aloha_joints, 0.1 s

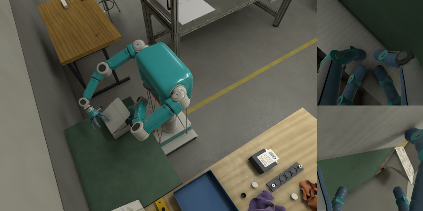R joints 78 23 -94 39 -16 62 99, 566 -17 88, -14 82 -56, 22 57 79, 110, tips 0 -62 123, 64 0 123, 0 62 123, -62 0 123. L joints 77 21 -100 123 21 -89 126, 366 6 53, 67 -20 -72, -73 -3 -68, 19, tips 0 16 123, 16 0 123, 0 -16 123, -17 0 123. Torso joints 465. Base. Camera 401 814 1396, -19 -48 -86, -86 50 -9
[1.349, 0.368, -1.748, 2.147, 0.370, -1.554, 2.201, 0.15, 0.000, 0.016, 0.123, 0.016, 0.000, 0.123, 0.000, -0.016, 0.123, -0.017, 0.000, 0.123, 1.365, 0.403, -1.637, 0.681, -0.287, 1.083, 1.732, 0.87, 0.000, -0.062, 0.123, 0.064, 0.000, 0.123, 0.000, 0.062, 0.123, -0.062, 0.000, 0.123, 0.465, 0.000, 0.000, 0.000]

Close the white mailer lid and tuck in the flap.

[1.352, 0.374, -1.742, 2.139, 0.379, -1.543, 2.193, 0.22, 0.000, 0.017, 0.123, 0.017, 0.000, 0.123, 0.000, -0.025, 0.126, -0.017, 0.000, 0.123, 1.354, 0.382, -1.638, 0.647, -0.297, 1.105, 1.698, 0.88, 0.000, -0.062, 0.123, 0.061, 0.000, 0.124, 0.000, 0.062, 0.123, -0.062, 0.000, 0.123, 0.465, 0.000, 0.000, 0.000]
